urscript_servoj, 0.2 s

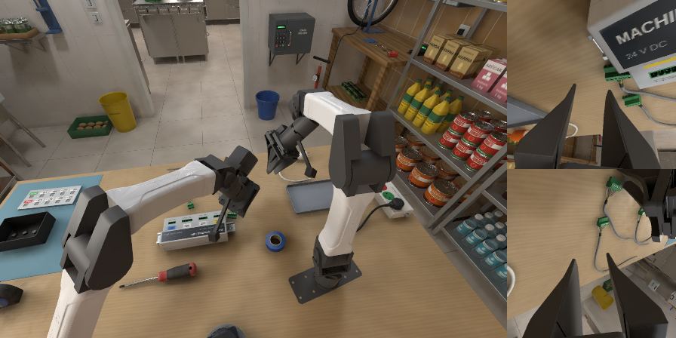R joints -13 7 97 69 53 -18, 359 -274 142, 21 56 -80, -19 83 53, 33. L joints 61 40 69 46 93 4, 314 -137 49, 26 -34 -90, 82 57 2, 34. Camera -84 -30 648, 66 -26 -70, -37 -93 0
servoj([-0.2189, 0.1244, 1.6991, 1.2125, 0.9335, -0.3104]) # right
rq_move(143) # right
servoj([1.0575, 0.6930, 1.1968, 0.8083, 1.6310, 0.0771]) # left
rq_move(139) # left

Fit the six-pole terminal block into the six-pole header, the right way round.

rq_move(144) # right
servoj([1.0222, 0.7001, 1.1655, 0.8308, 1.5018, -0.1822]) # left
rq_move(147) # left
